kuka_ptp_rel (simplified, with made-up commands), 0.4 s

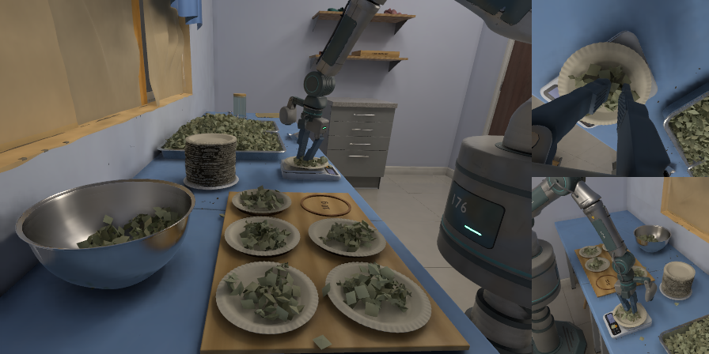R joints 49 50 99 0 20 91, 431 -469 69, 13 -15 -98, 64 -75 20, 17. Torso joints 220. Base. Camera 617 531 342, -6 -94 -33, -100 5 3

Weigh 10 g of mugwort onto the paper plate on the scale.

PTP_REL {A1 0.05, A2 0.26, A3 -1.85, A4 0.39, A5 1.40, A6 -0.28}
GRIP(34.0)
